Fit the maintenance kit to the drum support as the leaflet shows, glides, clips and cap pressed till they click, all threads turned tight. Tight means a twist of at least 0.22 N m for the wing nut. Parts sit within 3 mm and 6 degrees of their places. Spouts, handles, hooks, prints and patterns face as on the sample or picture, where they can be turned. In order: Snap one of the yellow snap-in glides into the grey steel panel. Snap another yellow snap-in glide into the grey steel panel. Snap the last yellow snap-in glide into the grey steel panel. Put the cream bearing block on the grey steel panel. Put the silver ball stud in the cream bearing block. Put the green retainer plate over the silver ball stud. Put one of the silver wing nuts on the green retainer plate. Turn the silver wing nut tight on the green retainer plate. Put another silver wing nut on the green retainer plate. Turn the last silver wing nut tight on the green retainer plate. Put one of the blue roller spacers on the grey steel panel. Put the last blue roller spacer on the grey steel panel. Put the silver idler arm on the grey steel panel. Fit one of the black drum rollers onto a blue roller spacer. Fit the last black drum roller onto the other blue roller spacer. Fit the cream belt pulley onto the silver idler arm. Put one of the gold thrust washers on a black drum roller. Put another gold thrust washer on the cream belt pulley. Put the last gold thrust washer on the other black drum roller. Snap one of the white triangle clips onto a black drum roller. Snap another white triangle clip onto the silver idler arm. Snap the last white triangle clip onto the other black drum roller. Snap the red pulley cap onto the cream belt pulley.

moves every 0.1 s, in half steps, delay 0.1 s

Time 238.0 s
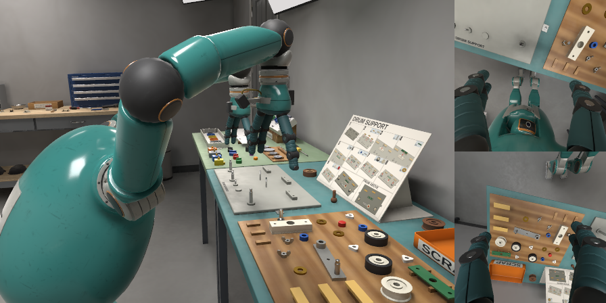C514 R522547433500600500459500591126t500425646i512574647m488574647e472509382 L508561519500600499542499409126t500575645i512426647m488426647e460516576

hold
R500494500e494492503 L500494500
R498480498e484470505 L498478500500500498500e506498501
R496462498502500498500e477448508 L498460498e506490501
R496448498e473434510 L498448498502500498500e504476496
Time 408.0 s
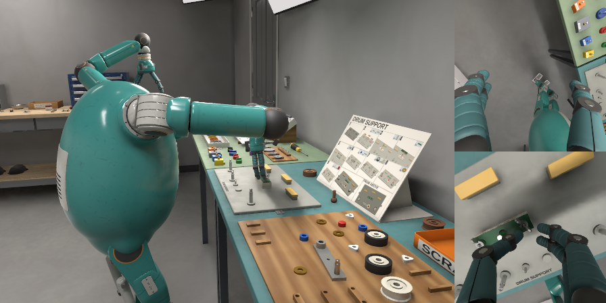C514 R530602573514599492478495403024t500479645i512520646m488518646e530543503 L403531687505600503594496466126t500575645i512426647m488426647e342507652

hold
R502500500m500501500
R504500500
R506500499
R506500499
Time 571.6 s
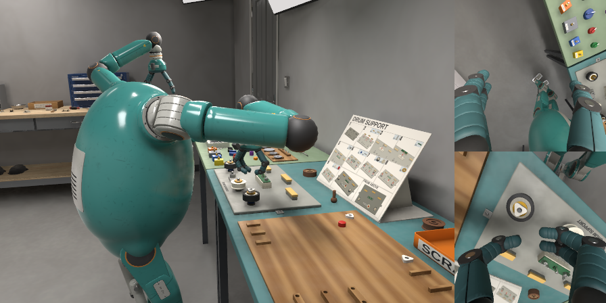C514 R519593543505600500425504566026t500478630i512520630m488521631e544545475 L417531684505600504594496466126t500575645i512426647m488426647e357508650

hold
hold
hold
hold
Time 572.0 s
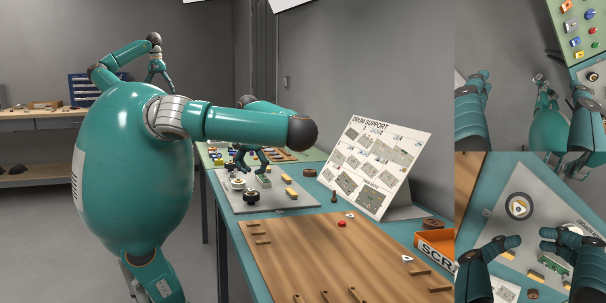C514 R519593543505600500425504566026t500478630i512520630m488521631e544545475 L417531684505600503594496466126t500575645i512426647m488426647e357508650

hold
R529500489500490500500
R560500475500480500500
R584500451498470500500
R590500430498464500500
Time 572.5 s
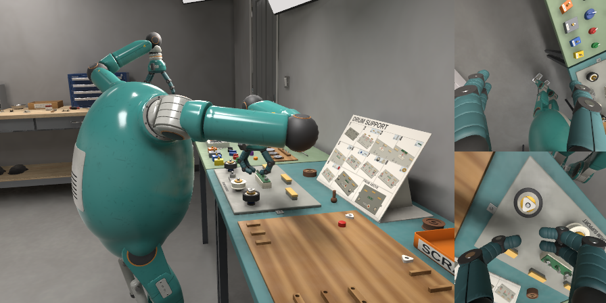C514 R525593541505600501420504560026t500478630i512521630m488521631e543544469 L417531685505600503594496466126t500575645i512426647m488426647e357508650

R589500412500460500500
R580500403500460500500
R576500399498460500500
R576500399498460500500
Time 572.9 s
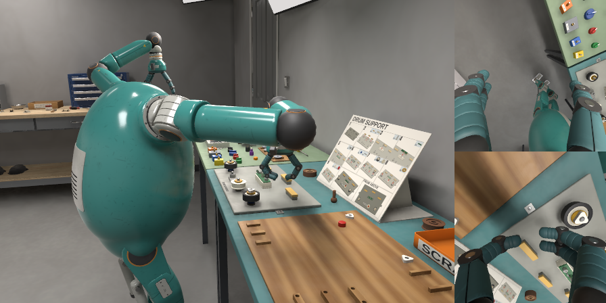C514 R543593523504600501407503536026t500478630i512521630m488521631e536537448 L417531684505600503594496466126t500575645i512426647m488426647e357508650

R578500399498458500500
R578500401498458500500
R578502399498460500500
R576500399498460500500
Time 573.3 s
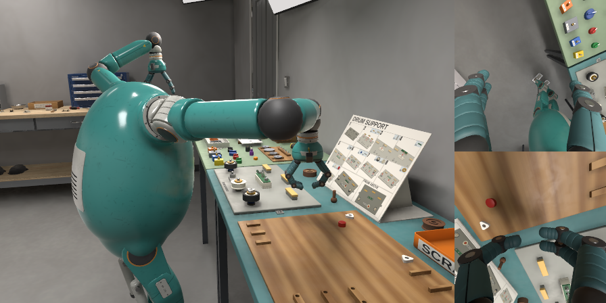C514 R560593501503600501400503507026t500478630i512521630m488521631e525528434 L417531684505600503594496466126t500575645i512426647m488426647e357508650

R576500399498460500500
R578500399498458500500
R578500399498458500500
R578500401498460500500
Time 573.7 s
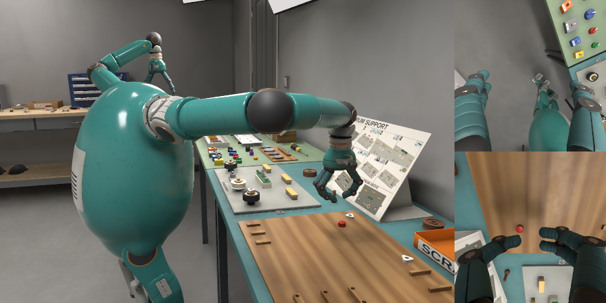C514 R576593479501600501402501478026t500478630i512521630m488521631e520524429 L417531684505600503594496466126t500575645i512426647m488426647e357508650

R576500401498460500500e511510509
R576502401498458500500
R576508403496460500500
R571522410496462500500
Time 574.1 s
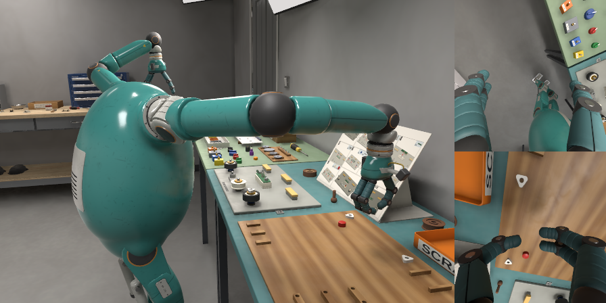C514 R592592457500600501413500450026t500478630i512521630m488521631e522527431 L417531684505600503594496466126t500575645i512426647m488426647e357508650

R550546433498468500500
R531570461498476500500
R515568485498486500500
R506548497
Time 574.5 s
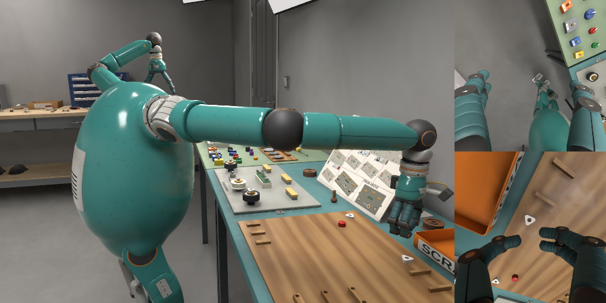C514 R603602442498600500427499432026t500478630i512521630m488521631e529537438 L417531684505600503594496466126t500575645i512426647m488426647e357508650

R500524500
hold
R500500500
hold
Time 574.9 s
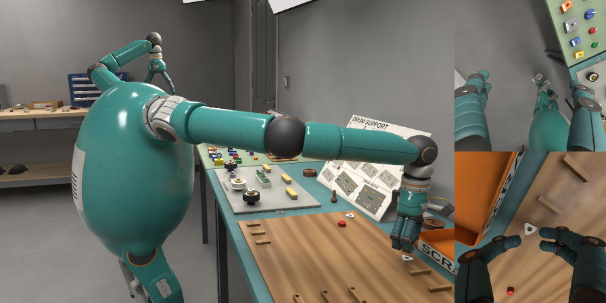C514 R603608442499600499428499430026t500478630i512521630m488521631e530540440 L417531684505600503594496466126t500575645i512426647m488426647e357508650

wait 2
R500522500
R500544498498500500500
R500544498
R500528500
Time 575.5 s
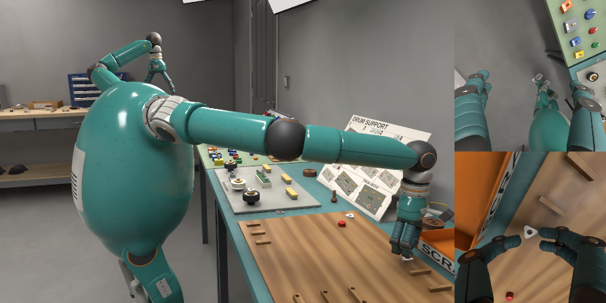C514 R603613442499600499428498430026t500478630i512521630m488521631e531542440 L417531684505600503594496466126t500575645i512426647m488426647e357508650

R500514500
hold
hold
Rt500506500i500496500m500496500
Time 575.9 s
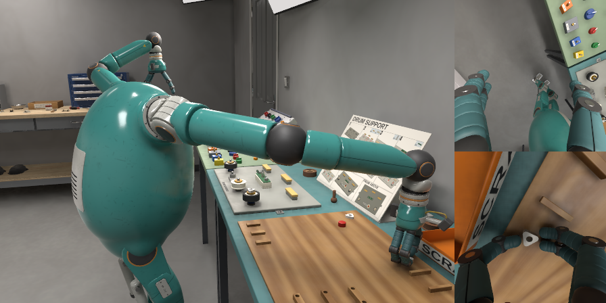C514 R603617441499600498428498430026t500478630i512521630m488521631e531544441 L417531684505600503594496466126t500575645i512426647m488426647e357508650

Rt500507500i500495500m500495500
Rm500495500
Ri500495500m500495500
Rt500502500i500495500m500495500
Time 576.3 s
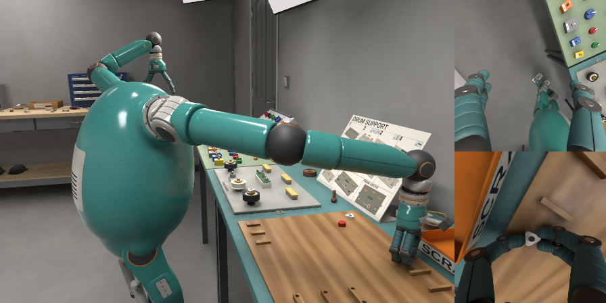C514 R604617441499600498428498430015t500484630i512516630m488517631e531544441 L417531684505600503594496466126t500575645i512426647m488426647e357508650

Rt500502500m500495500
Rt500497500i500495500m500495500
Ri500495500m500494500
Ri500495499m500494499
Ri500494499m500494499
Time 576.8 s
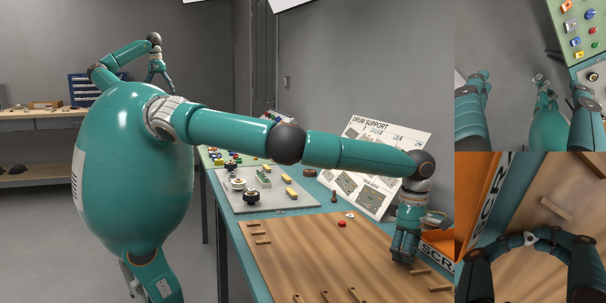C514 R603617441499600498428498430012t500482630i512512631m488512631e531544441 L417531684505600503594496466126t500575645i512426647m488426647e357508650

Ri500495500m500494499
Ri500495500m500494499
Rt500504499i500499499m500498498
Rt500507497i500498497m500497497
hold
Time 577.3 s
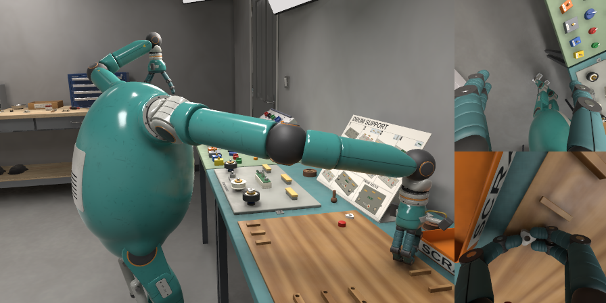C514 R604616441499600498428498430011t500480630i512508632m488508632e531544441 L417531684505600503594496466126t500575645i512426647m488426647e357508650

Ri500497498
Rt500505498i500497498
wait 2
R500488500
R500468500
R502440500
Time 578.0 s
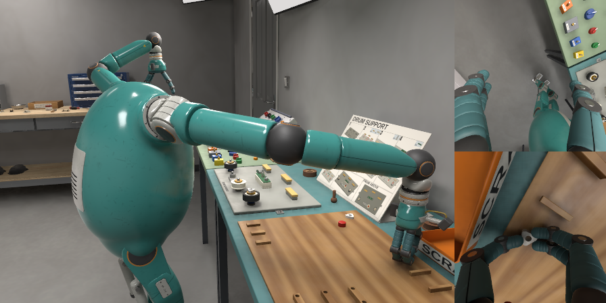C514 R603616441498600498428498430011t500482630i512510631m488510632e531544441 L417531684505600503594496466126t500575645i512426647m488426647e357508650

R498420502500498500500
R484410523500496500500t500506497i500496497m500495497
R466412551500492500500
R447442579500492500500
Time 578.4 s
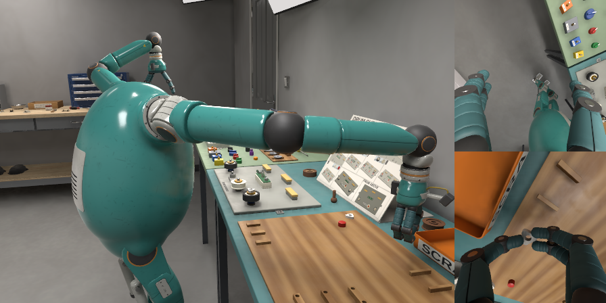C514 R602600443499600498429498429011t500482630i512510631m488510631e529536438 L417531684505600503594496466126t500575645i512426647m488426647e357508650

R432478600502492502500t500507496i500495497m500494496
R425498609502492502500
R425500611502492502500
R425502611502490502500
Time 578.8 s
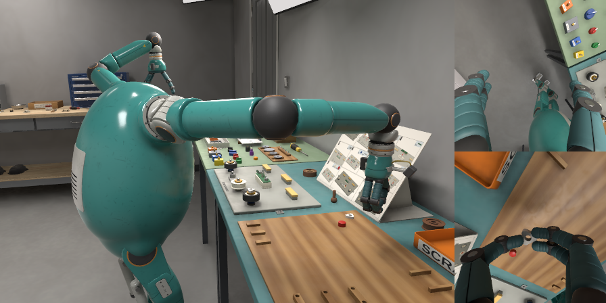C514 R589593463500600498434498425011t500482630i512510631m488510631e523527431 L417531684505600503594496466126t500575645i512426647m488426647e357508650

R425502613502490502500
R425500613500492502500
R427500611500492502500
R425500611502490502500e531520535
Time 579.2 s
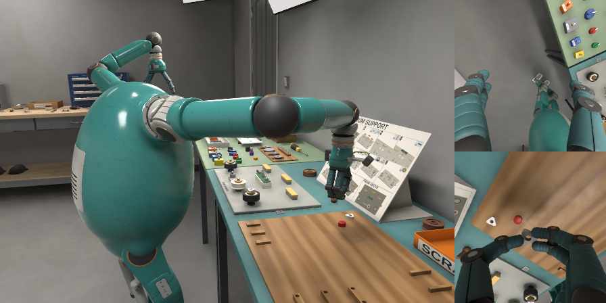C514 R574593487499600498439498421011t500482630i512510631m488510631e524528433 L417531684505600503594496466126t500575645i512426647m488426647e357508650

R425500611502490502500e536524543
R427500609500492500500e541530555
R427502609500492500500
R427500611500492502500
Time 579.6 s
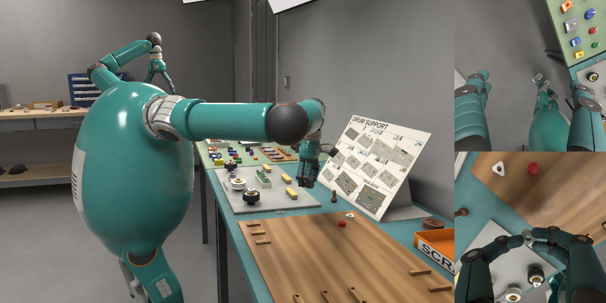C514 R558593511500600498445498417011t500482630i512510631m488510631e532534442 L417531684505600503594497466126t500575645i512426647m488426647e357508650

R427500609500492502500
R427500609502490502500
R427500609502490502500
R427500607500492500500
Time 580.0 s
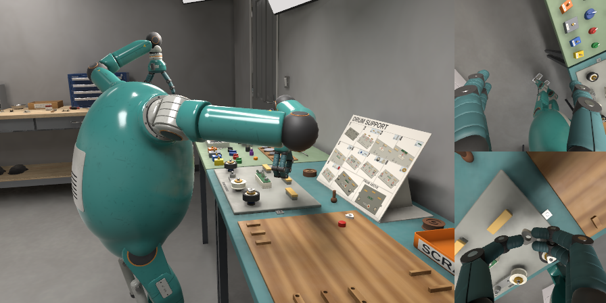C514 R542593535499600498450498413011t500482630i512510631m488510631e541542461 L417531684505600503594497466126t500575645i512426647m488426647e357508650

R427500609500492500500
R427500611500492500500
R427500611502492502500e499492627
R427500609502490502500e491476623
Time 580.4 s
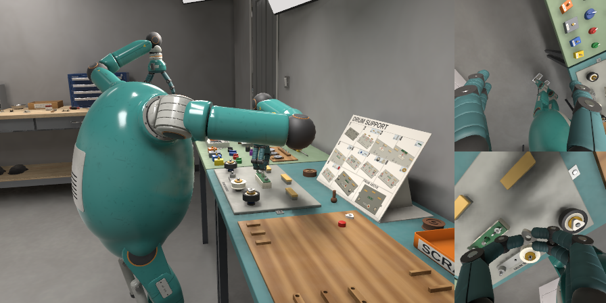C514 R527593558499600498456498410011t500482630i512510631m488510631e545546488 L417531684505600503594497466126t500575645i512426647m488426647e357508650

R427500609502490500500
R427502609500492500500
R431508604500492500500
R443528583502492500500
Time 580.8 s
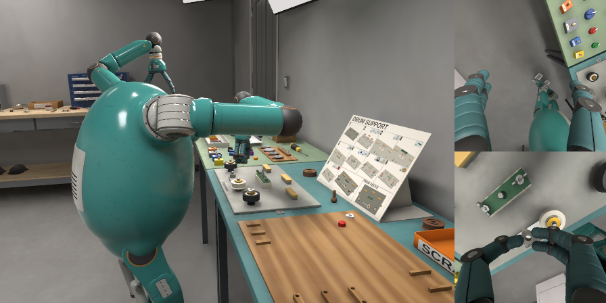C514 R511593582499600498462497408011t500482630i512510631m488510631e541543515 L417531684505600503594497466126t500575645i512426647m488426647e357508650

R459548560502494500500
R480548530
R495538508
R500522500
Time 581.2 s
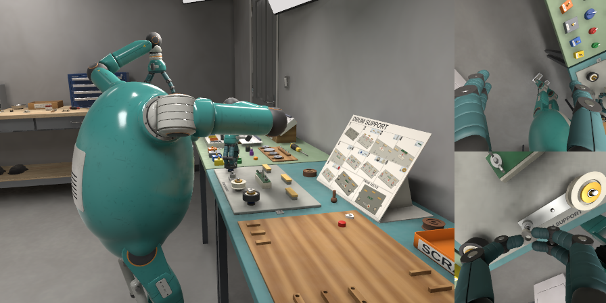C514 R502601596499600498466497406011t500482630i512510631m488510631e533547530 L417531684505600503594496466126t500575645i512426647m488426647e357508650

hold
R500500500
hold
hold
hold
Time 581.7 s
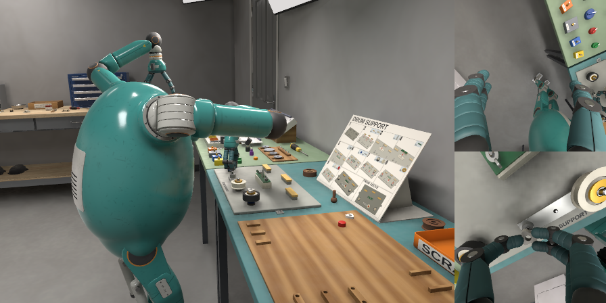C514 R502604596499600498466498406011t500482630i512510631m488510631e533548529 L417531684505600503594496466126t500575645i512426647m488426647e357508650

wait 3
R502502500502498502500
R502506500504496504500
R502508500
R502510500502498502500
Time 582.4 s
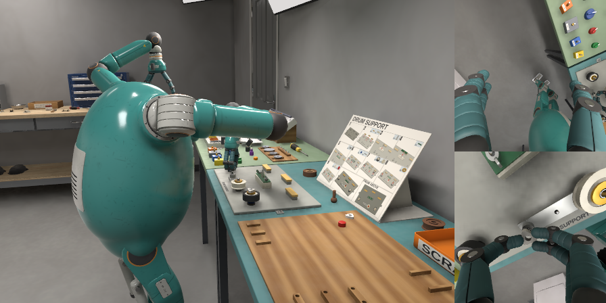C514 R502604596498600500467499405011t500482630i512510631m488510631e534549528 L417531684505600503594496466126t500575645i512426647m488426647e357508650

R500510500
R500512500
R500512500
R500512500
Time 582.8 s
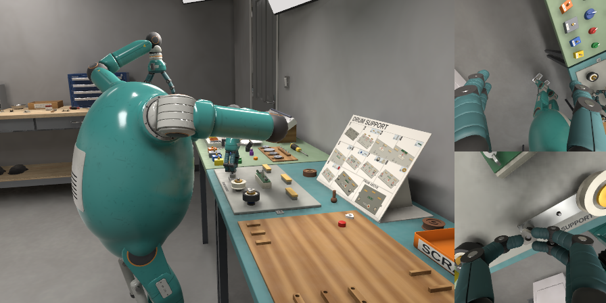C514 R502607596497600501468500405011t500482630i512510631m488510631e534550527 L417531684505600503594496466126t500575645i512426647m488426647e357508650

R500510500
R500510500
R500512500
R500514500
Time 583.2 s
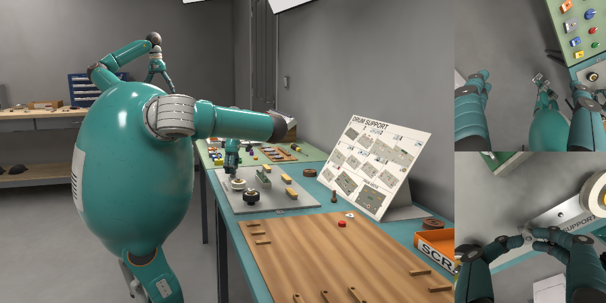C514 R502608596497600501468500405011t500482629i512510631m488510631e534551527 L417531684505600503594496466126t500575645i512426647m488426647e357508650

R500500500
hold
hold
hold
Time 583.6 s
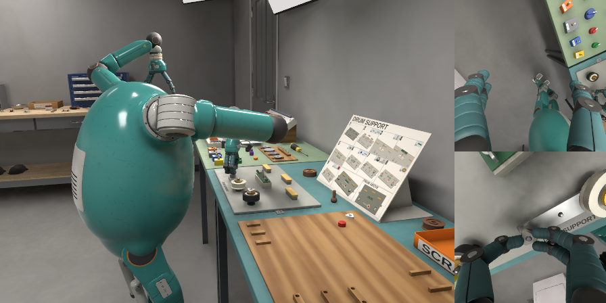C514 R502608596497600501468500405011t500482629i512510630m488510631e534551527 L417531684505600503594497466126t500575645i512426647m488426647e357508650

hold
hold
R500506500t500509496i500492496m500491495
R500512500t500517490i500486492m500485491
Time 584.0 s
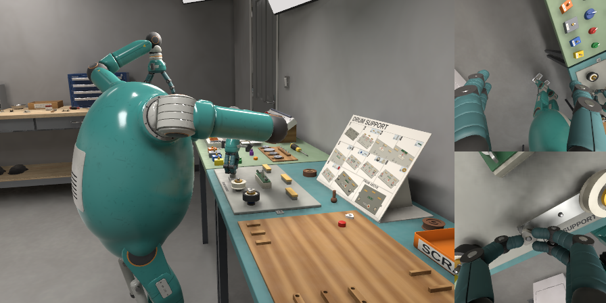C514 R502608596497600501468500405011t500482629i512510630m488510631e534551527 L417531684505600503594496466126t500575645i512426647m488426647e357508650

R500516500t500525483i500479486m500478485
R500522498t500526481i500478485m500477484
R500528498
R500530498i500477485
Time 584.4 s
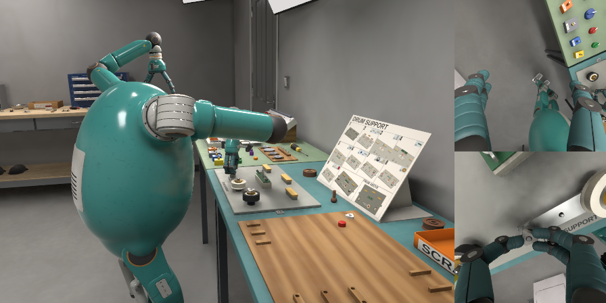C514 R502609596497600501468501405011t500483628i512511630m488510631e534551527 L417531684505600503594496466126t500575645i512426647m488426647e357508650

R500530498
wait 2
R500522498
R500514498
R500506498
